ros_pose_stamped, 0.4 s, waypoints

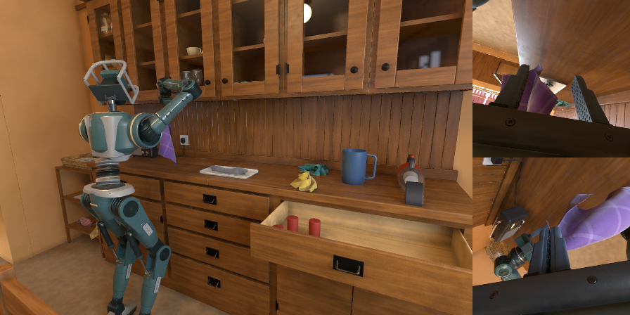R 417 -7 575, 41 38 -83, -42 -73 -54, 2. L 429 204 347, -4 -68 -73, 100 4 -9, 56. Base. Camera -851 -1266 599, 85 50 -20, 50 -87 -3
right_pose: {position: {x: 0.4170, y: -0.0067, z: 0.5746}, orientation: {x: -0.918, y: 0.269, z: -0.149, w: 0.251}}
right_gripper: {position: 0.0021}
left_pose: {position: {x: 0.4287, y: 0.2044, z: 0.3470}, orientation: {x: 0.634, y: 0.681, z: -0.282, w: 0.232}}
left_gripper: {position: 0.0558}
base: {forward: 0.0000, left: 0.0000, turn_left: 0.000}

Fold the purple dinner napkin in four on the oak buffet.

right_pose: {position: {x: 0.4203, y: 0.0129, z: 0.5637}, orientation: {x: -0.926, y: 0.240, z: -0.141, w: 0.255}}
right_gripper: {position: 0.0032}
left_pose: {position: {x: 0.4322, y: 0.2216, z: 0.3470}, orientation: {x: 0.641, y: 0.714, z: -0.224, w: 0.172}}
